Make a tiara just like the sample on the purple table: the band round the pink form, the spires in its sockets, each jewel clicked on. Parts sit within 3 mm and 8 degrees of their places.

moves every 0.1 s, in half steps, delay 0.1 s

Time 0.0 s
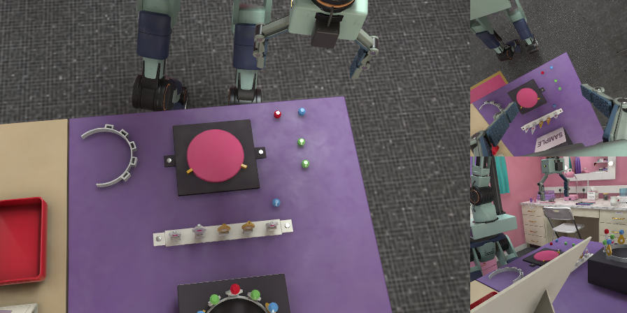C567 R536675364500600500599500489138e500580440

hold
R484508498500506500500
R458520491500514500500
R426534485500524500500
R402544481500532500500
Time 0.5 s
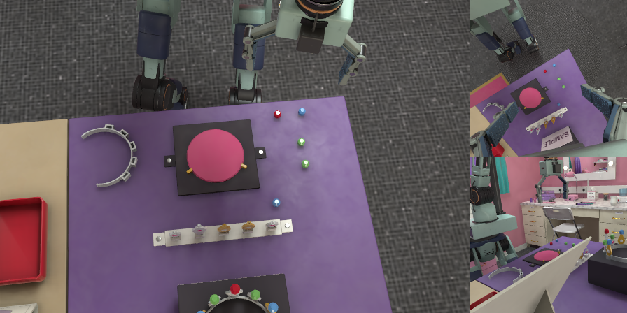C567 R530678362500600500598500481138e499580440

R389550481500536500500
R387554480500538500500
R385556479500540500500
R388554478499538502500
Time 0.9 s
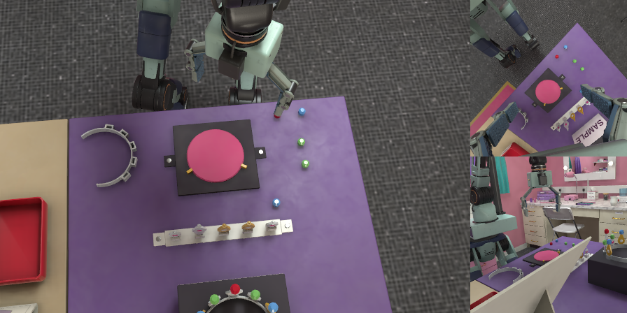C567 R506689358500600501589500455138e495580437

R387554480499538502500
R385556479499538502500
R385556479499538502500
R388556478497538501500
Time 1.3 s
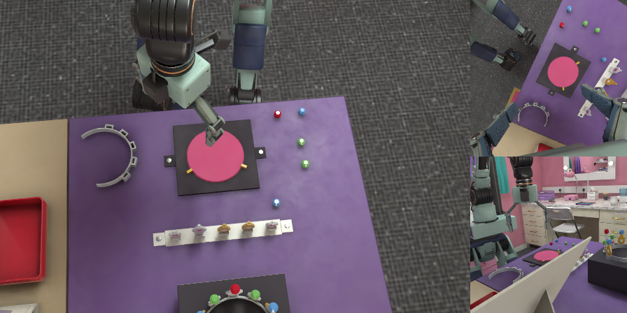C567 R481701354500600501573500431138e491584428

R390558479497538501500
R389560481499536502500
R394560480499534502500
R408556482499530502500
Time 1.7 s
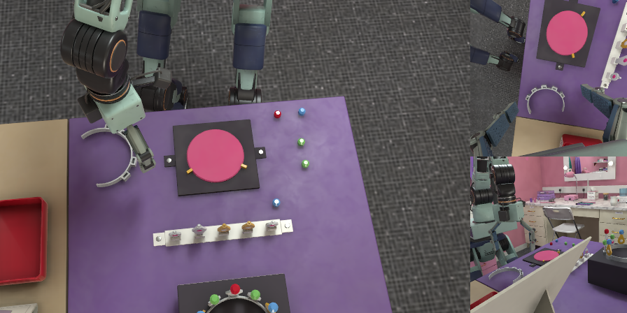C567 R456714349500600501550501414138e483590416

R432548487497524501500
R458542491497514501500
R482526497499506502500
R496510498
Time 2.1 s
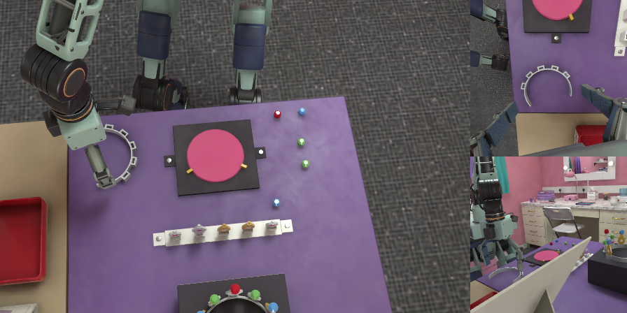C567 R443724347500600501537500407138e476598406

hold
hold
R502502501
R501516503
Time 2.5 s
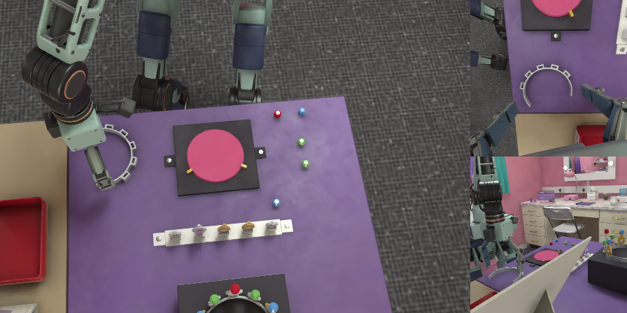C567 R443725347500600500536500407138e476599406

R502532505
R501536503
R502528501
R500518500
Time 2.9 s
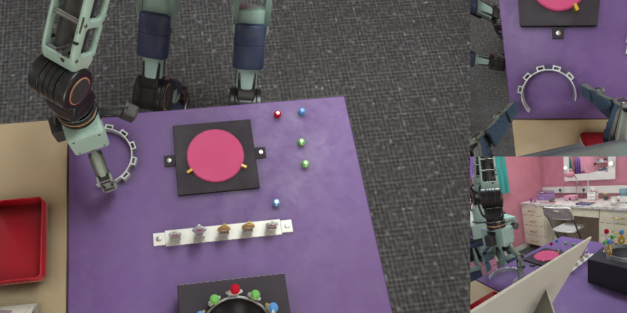C567 R443731347500600500536500407138e475601403

R499512502
hold
R500502500
R500500500500498500473
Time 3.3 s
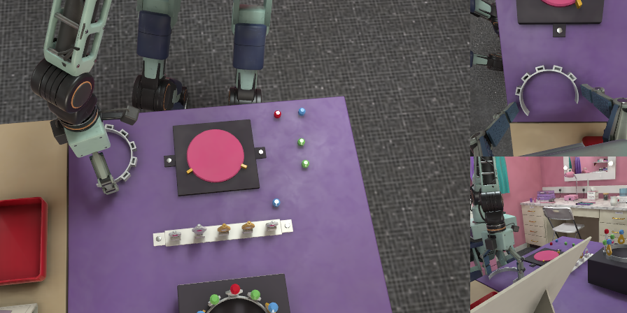C567 R443733348500600500536500407138e475602402

hold
hold
hold
hold
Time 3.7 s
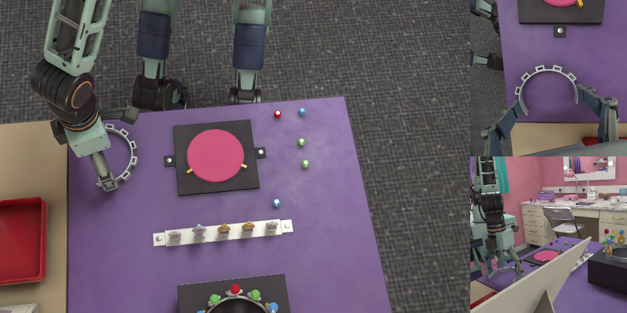C567 R443733348500600500537500407120e475602402

hold
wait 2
R517484501500490500500
R537468500500476500500
R563466500500460500500
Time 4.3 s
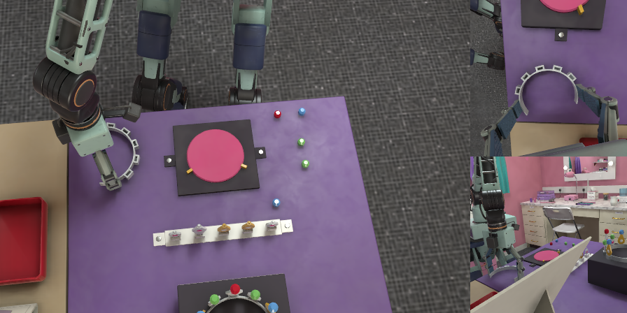C567 R446731348500600500542500409120e475601403

R580474500500446500500
R588482501500440500500
R590486502501440498500
R591490500501440498500
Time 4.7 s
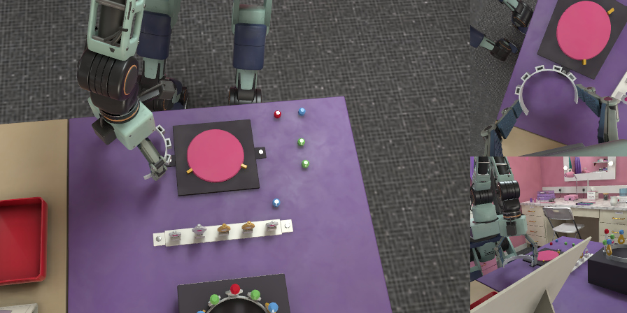C567 R466725348500600500578500438120e482595409

R591492500500440500500
R591494500500440500500
R590496502501440498500
R586502501501442498500
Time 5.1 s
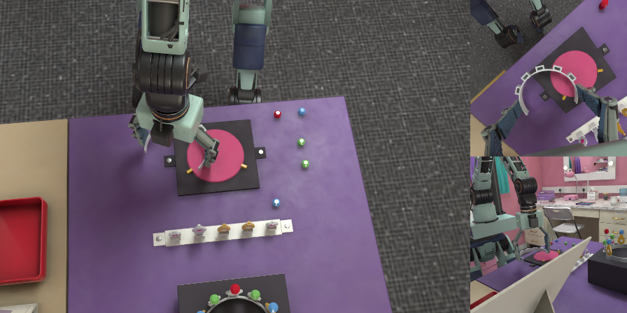C567 R483724348500600500597500474120e486593411

R580508500501446498500
R563514500501460498500
R537518500500476500500
R515512500
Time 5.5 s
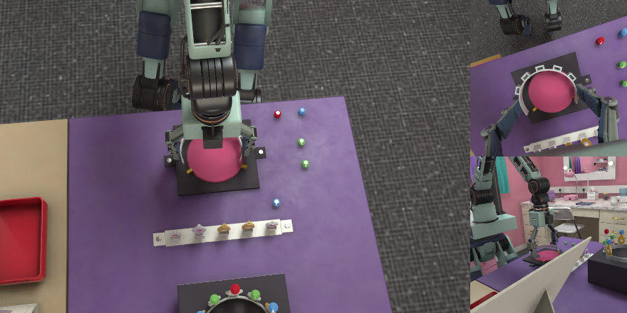C567 R498726348500600500600500509120e490594410

hold
hold
hold
R500502500
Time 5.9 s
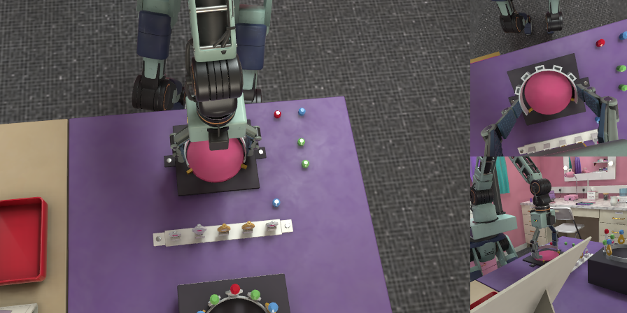C567 R499727348500600500599500511120e491595409

R499504502500498500500
R499508502
R499510502
R500510500
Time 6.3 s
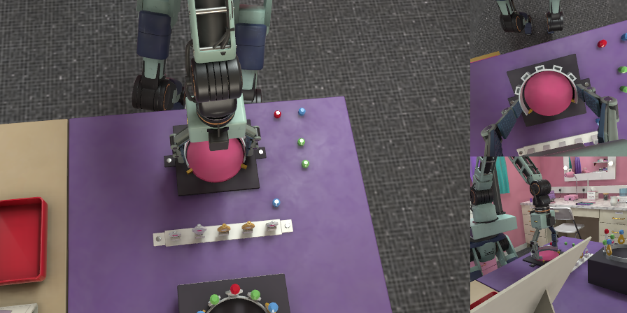C567 R499728348500600500599500512120e491595409

R500508500
R500508500
R500510500
R500510500
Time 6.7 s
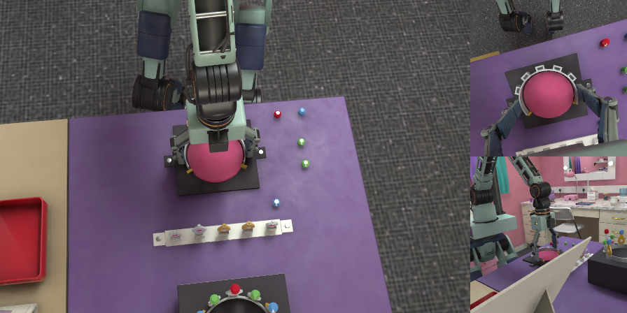C567 R499730348500600500599500512120e491596407

hold
hold
R502500501500500500518
hold
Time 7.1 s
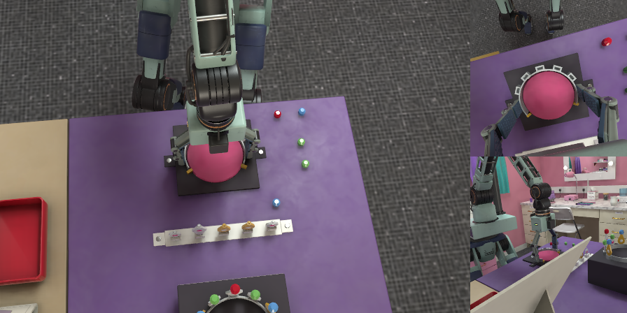C567 R499731348500600500599500512121e491596407

R500500500
hold
hold
hold
R502478494500492500497
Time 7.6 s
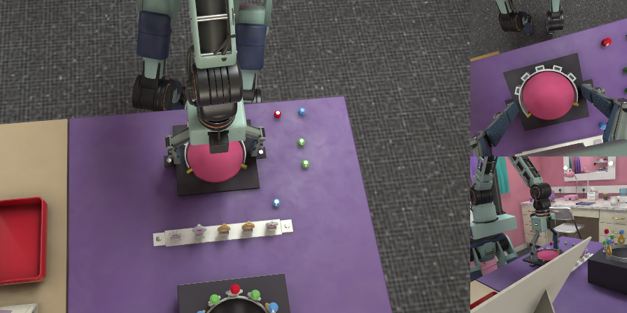C567 R499731348500600500599500512138e491596407

R506454485500480500475
R512450470500464500500
R518458456500448500460
R520466450500440500468
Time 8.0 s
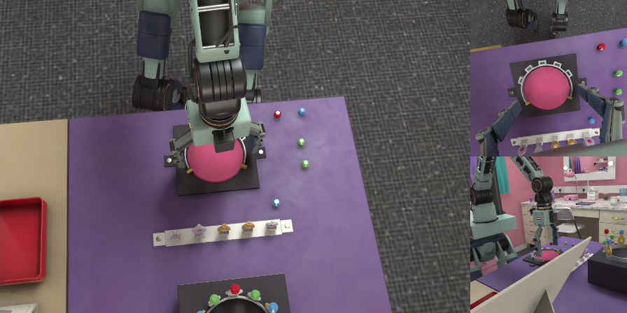C567 R501724345500600500596500528122e490595409

R521468448500438500460
R522472451500440500500
R520474450500440500466
R520478450498440499500
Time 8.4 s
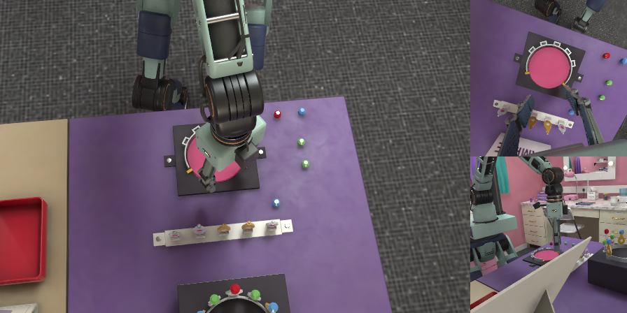C567 R505716334500600500574500568068e488598405

R522480451499440497462
R523482449500438500500
R521486448500438500500
R520492450498440499500
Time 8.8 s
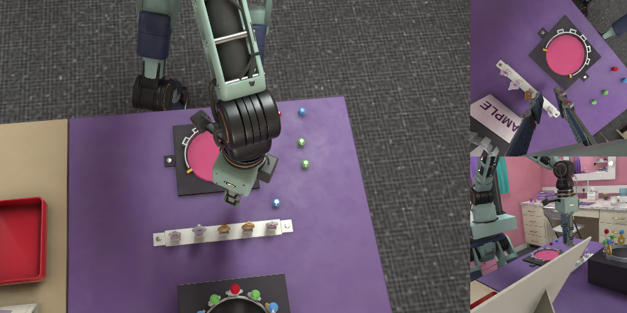C567 R510712323500600500535500594024e487604398

R520496452498440499500
R517510464498454499500
R512522477498472499500
R505518489498486499500
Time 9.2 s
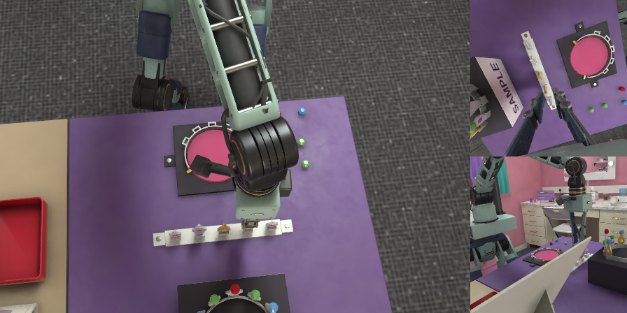C567 R515712312500600501491499600024e487614390

hold
hold
hold
R498508499
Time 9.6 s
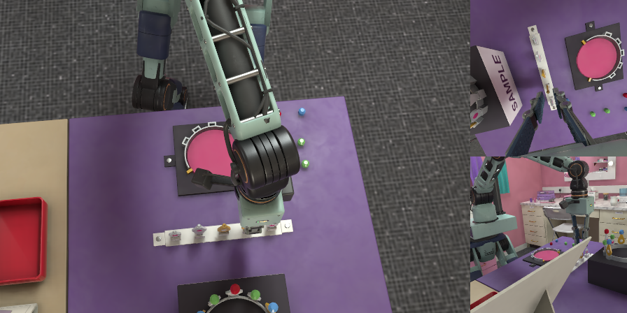C567 R515713312500600500488500599024e487615390

R498516499
R498528499
R500534500
R500530500
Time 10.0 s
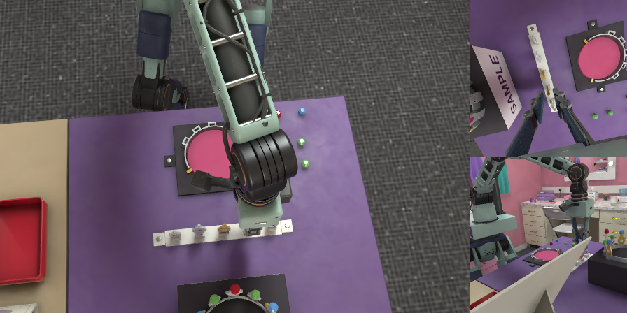C567 R515717311500600500488500599024e487616389

R500518500
R500508500
hold
hold
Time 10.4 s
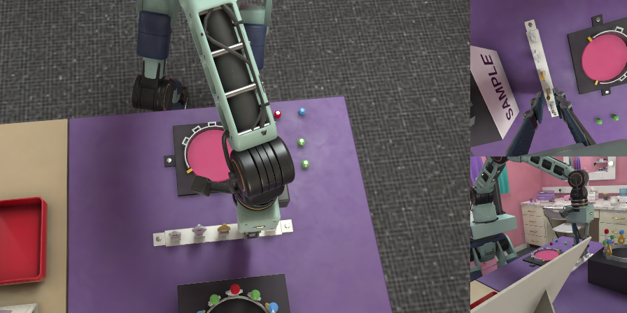C567 R515721311500600500488500599024e487618388

R500500500500500500476
hold
hold
hold
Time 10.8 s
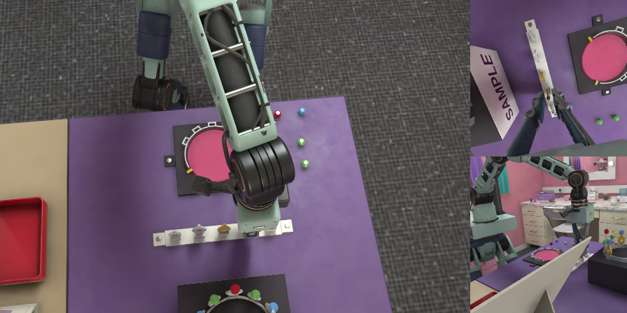C567 R515721311500600500488500599008e487618388

hold
hold
hold
hold
R500488500
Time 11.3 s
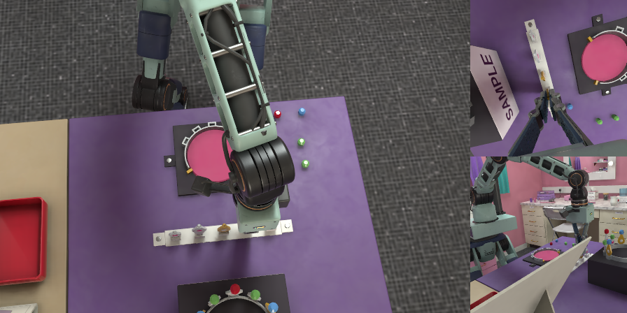C567 R515721311500600500488500599006e487618388

R500474504500504500500
R499466523500516500500
R497466549500530500500
R495470569502544501500
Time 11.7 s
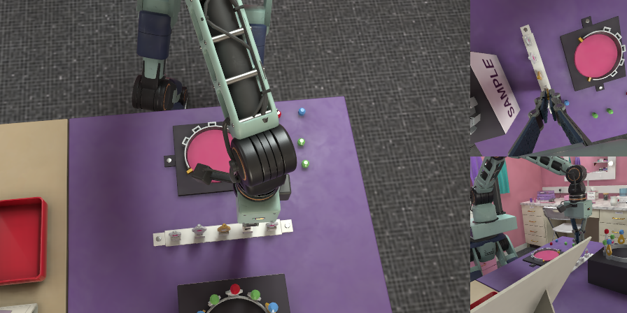C567 R514716315500600499496501600006e487614390

R494478584502554501500
R494488588502558501500
R495492591503556499500
R496498589503556499500
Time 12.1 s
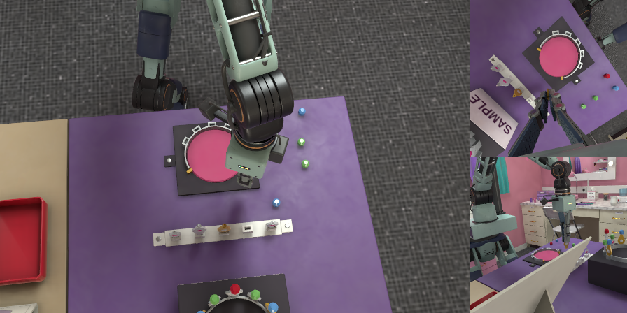C567 R513712335500600499541501591006e488596407

R494502588502556501500
R496506583504554502500
R495510576504550500500
R497516555503536499500
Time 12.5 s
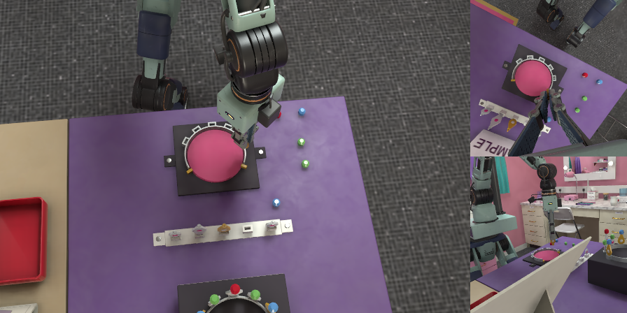C567 R512713352500600499571500570006e490589417

R498520532500520500500
R499514513
R498504504502502501500
hold
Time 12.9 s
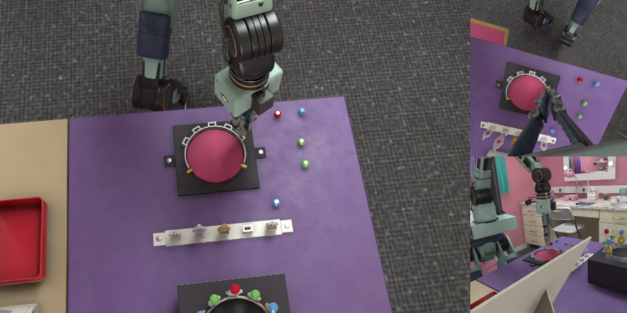C567 R512716358500600500580500560006e492587420

hold
hold
R500502500
R501504498
R501508498501500498500
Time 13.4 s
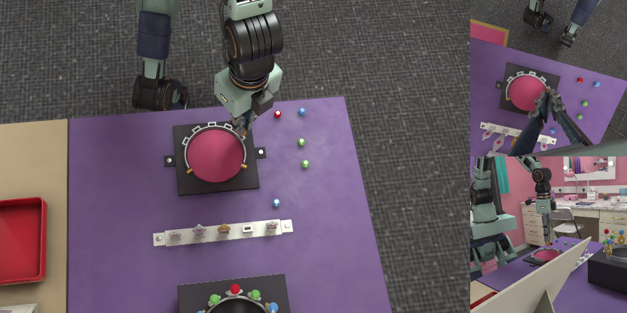C567 R512716358500600500580500560006e492587420

R500508500
R500508500
R502508501
R500510500
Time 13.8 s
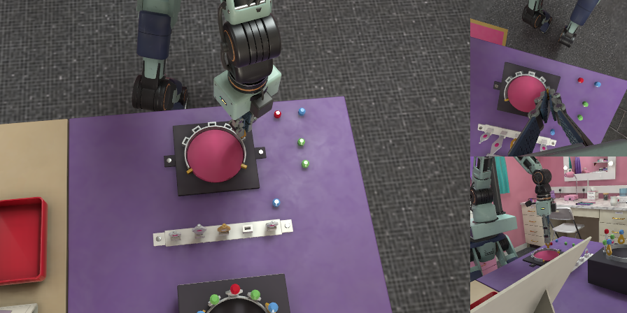C567 R512718358501600501580499560006e491588419

R500510500
R500508500
R500508500
hold
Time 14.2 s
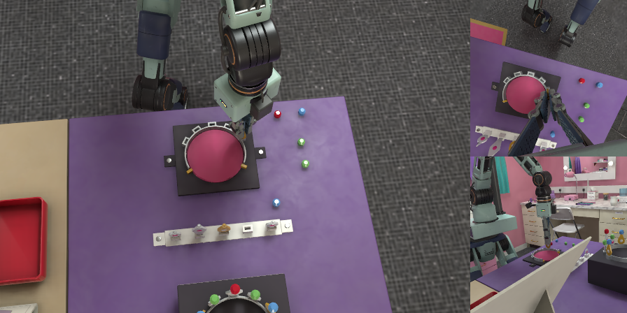C567 R512720358501600501580499560006e492589417

hold
hold
R500500500500500500518
hold
hold
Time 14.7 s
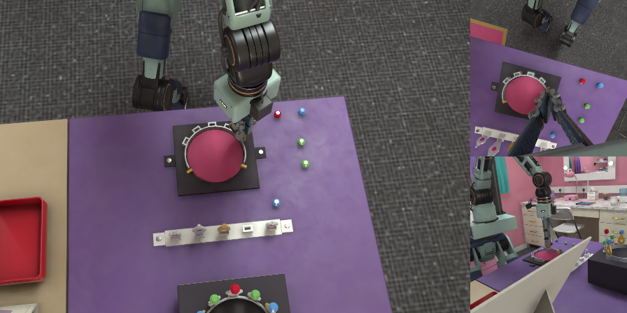C567 R512720358501600501580499560007e492589417

hold
hold
hold
hold
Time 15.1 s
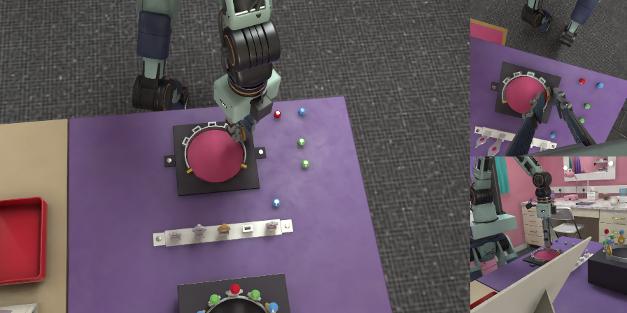C567 R512720358501600501580499560024e492589417

hold
R502472496500496500500
R504444484498490499500
R514438454498470499500
R526454422500448500500
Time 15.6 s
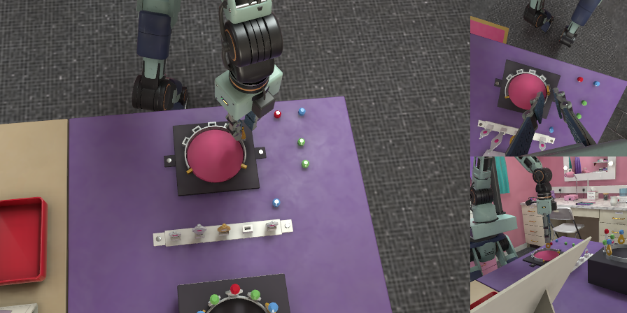C567 R513712355501600500576499565024e491588420

R531478403501438503500
R529496402499436502500
R529510402498436499500
R529518404498436499500
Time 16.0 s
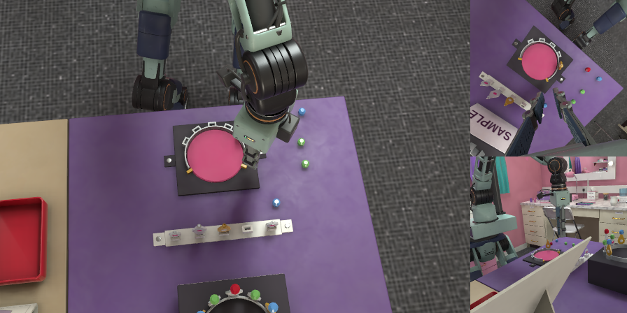C567 R518708337500600501544499590024e491595408

R529526408498438499500
R529532414498444499500
R521534437496460498500
R511532463496476500500
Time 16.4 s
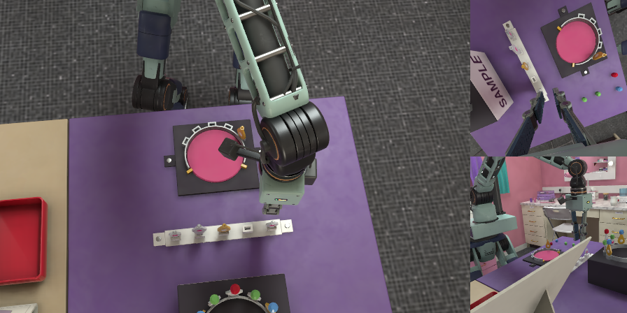C567 R524713318500600501500499600024e492611392

R504518484496488500500
hold
hold
hold
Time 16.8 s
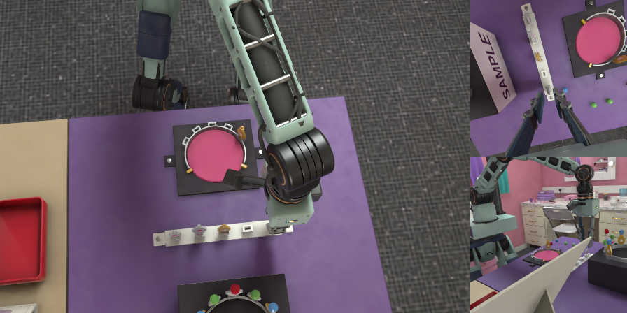C567 R526717313500600500488500599024e493617388

R500508500
R501518498
R503528499
R502532501
